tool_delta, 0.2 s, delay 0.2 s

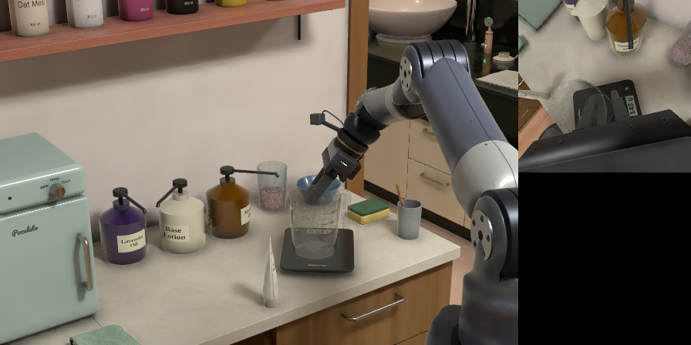R 94 709 1622, -58 82 -5, 1 7 100, 26. Camera 827, -1 37 93, 100 2 0

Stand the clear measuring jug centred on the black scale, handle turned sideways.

R500500495500500500524
